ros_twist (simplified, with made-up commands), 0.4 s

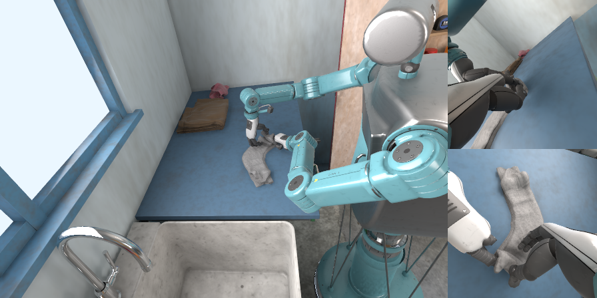R 500 -254 902, -36 -50 -79, 46 64 -61, 41, tips 15 20 124, 21 73 125, 4 78 125. L 422 -227 853, 27 -21 -94, -73 60 -34, 0, tips 33 -78 95, 29 -109 121, 5 -40 64. Base. Camera 248 707 1634, 34 -72 -61, -94 -30 -17

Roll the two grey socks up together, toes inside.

right_twist: {linear: {x: -0.005, y: -0.020, z: 0.016}, angular: {x: 0.48, y: -0.33, z: 0.00}}
right_gripper: {position: 0.039}
right_thumb: {thumb_x: 0.000, thumb_y: 0.000, thumb_z: 0.000}
right_index: {index_x: 0.000, index_y: 0.000, index_z: 0.000}
right_middle: {middle_x: 0.000, middle_y: -0.003, middle_z: -0.001}
left_twist: {linear: {x: 0.000, y: 0.000, z: 0.000}, angular: {x: 0.00, y: 0.00, z: 0.00}}
left_gripper: {position: 0.000}
left_thumb: {thumb_x: 0.000, thumb_y: 0.000, thumb_z: 0.000}
left_index: {index_x: 0.000, index_y: 0.000, index_z: 0.000}
left_middle: {middle_x: 0.000, middle_y: 0.000, middle_z: 0.000}
cmd_vel: {linear: {x: 0.000, y: 0.000}, angular: {z: 0.000}}
